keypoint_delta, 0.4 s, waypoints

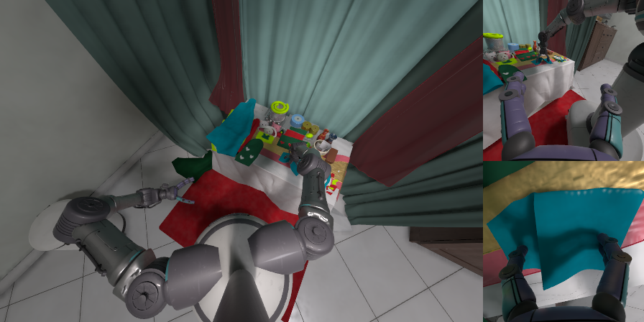R 287 812 422, 10 99 7, 73 -3 -69, 81, tips 0 -48 95, 8 43 97, -8 46 96. L -198 621 200, 98 7 18, 18 -8 -98, 83, tips 0 50 96, 8 -49 97, -8 -49 97. Camera 823, 0 88 47, 100 0 0

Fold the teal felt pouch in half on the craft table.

R502502498515500483484500513t500508501i500493500m500492501 L500500500
